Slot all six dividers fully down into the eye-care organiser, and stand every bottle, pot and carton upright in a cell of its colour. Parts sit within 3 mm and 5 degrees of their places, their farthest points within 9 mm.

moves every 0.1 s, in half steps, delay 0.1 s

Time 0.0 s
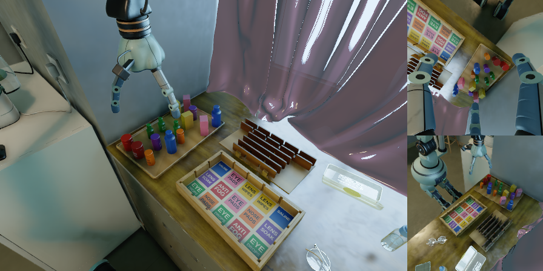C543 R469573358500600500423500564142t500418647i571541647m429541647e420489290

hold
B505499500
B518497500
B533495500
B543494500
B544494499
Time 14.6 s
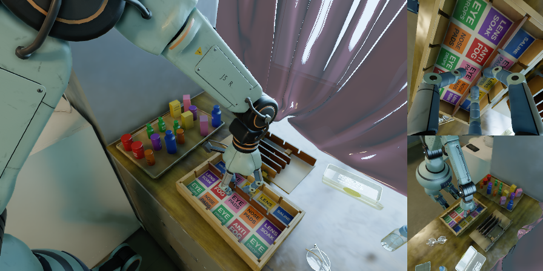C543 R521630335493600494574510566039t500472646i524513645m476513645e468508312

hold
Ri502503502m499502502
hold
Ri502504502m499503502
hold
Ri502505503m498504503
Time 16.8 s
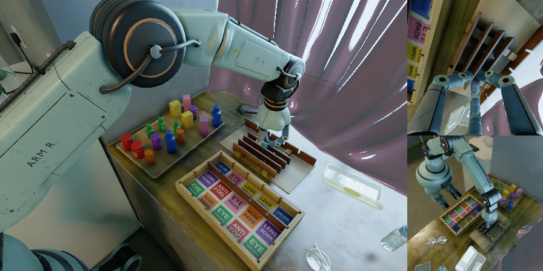C543 R551624372505600504575494566012t500485646i512507645m488507646e479527324

R561502570507500490500
R545508553505500492500
R530514538506500494500
R517518519
R506518506
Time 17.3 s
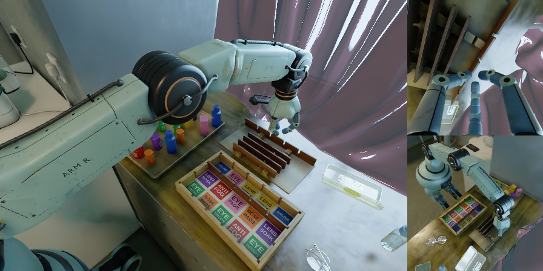C543 R563626387511599509574485565015t500484646i513508646m487508646e486549331

hold
hold
R500500500
hold
hold
R500508500
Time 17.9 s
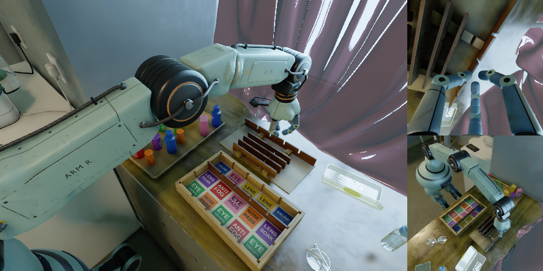C543 R564627387512599510574485565015t500484646i513508646m487508646e486551331

R500516498
R500524498
R500526500
R500520502
R500512500t500505500i497498500m504498500
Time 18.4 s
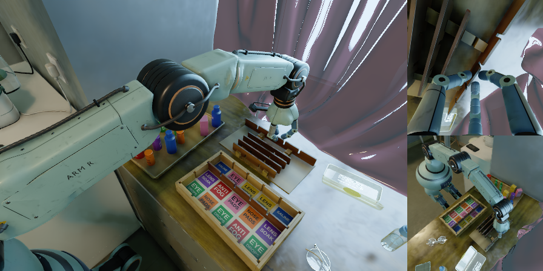C543 R563633387512599510574485565015t500484646i513508646m487508646e487553331

hold
R500502500t500505500i496498500m504497500
Rt500501500i496498500m504497500
Ri496497500m504497500
Ri496497500m505496500
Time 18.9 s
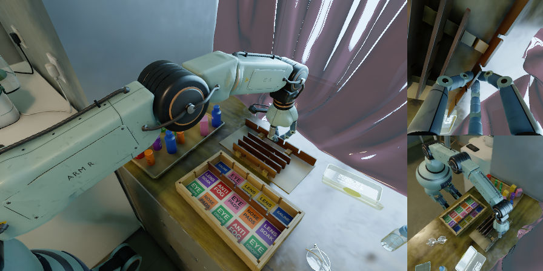C543 R563634387512599510574485565007t500488647i510506647m491506647e487554331

Rt500500499i495497499m505496499
R500498500t500502499i498498499m502498498
R500486500t500514493i485491489m516490488
R500466498t500525485i473484476m528483475
R493440488t500531478i466480465m535479464
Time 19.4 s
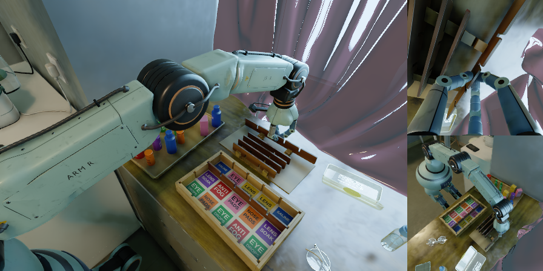C543 R563632387512599510574485565001t500488647i506504646m494504646e487553331

R482424477t500530479i467480467m534480466
R467438458500500502500i468481468
R452462439
R443484425498500502500
R437494420496500504500
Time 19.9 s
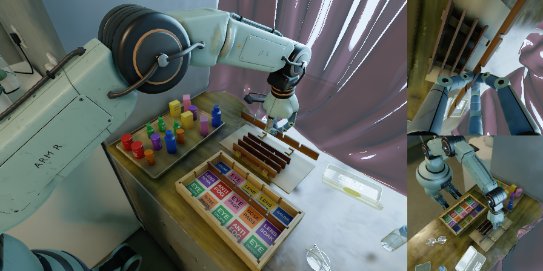C543 R555617376512599510574484565000t500490646i505504645m495504646e480531325

R435500416
R435500418496500504500
R435500416
R435502416496498504500
R434502414496498504500
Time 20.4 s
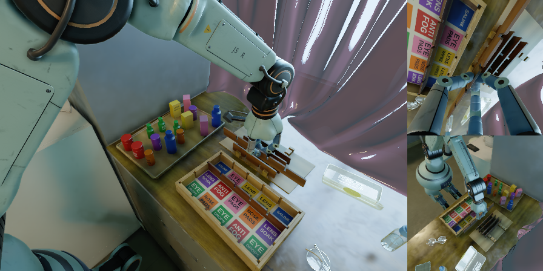C543 R538617353509599508575487565000t500490646i505504645m495504646e469509314

R435500416496500504500
R435500418496500504500
R437506420496500504500
R450518433
R459530447496500502500
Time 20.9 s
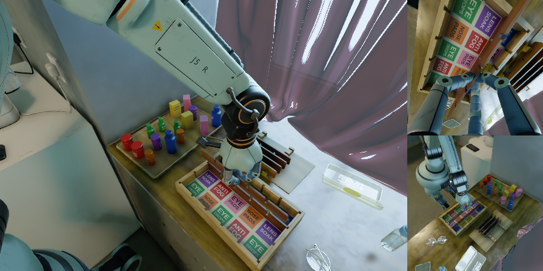C543 R520618331507600506574491566000t500490646i505504645m495504646e457497305

R474530466
R489522485498500502500
R496512494
hold
hold
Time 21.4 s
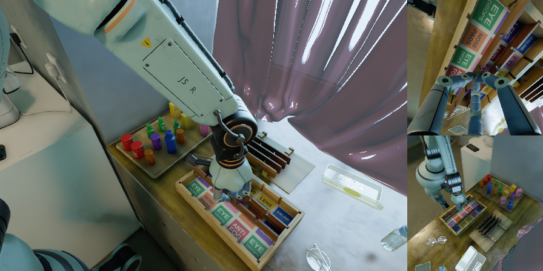C543 R515624324506600505575492566000t500490646i505504645m495504646e457496303

hold
hold
R502500500498500502500
R502500500498502504500
R502504502496502504500
R500508502496502504500
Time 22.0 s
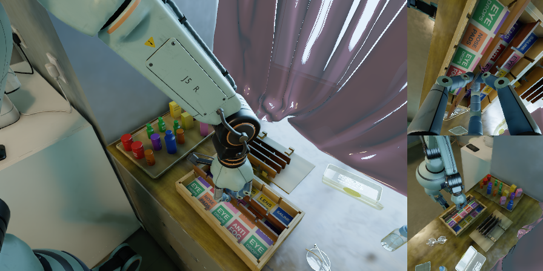C543 R516624324504600504575495566000t500490646i505504645m495504646e458497303

R500510500
R500512500
R498512502
R496508504
R498508502
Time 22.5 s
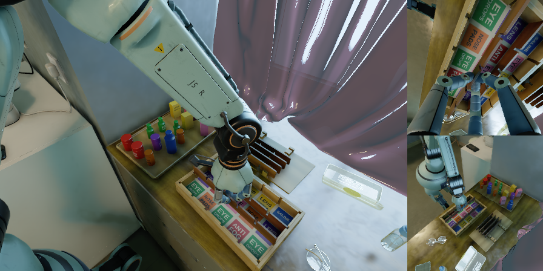C543 R515627324502600502576497565000t500490646i505504645m495504646e460498305

R502510500
R502510500
R500510500
R500510500
hold
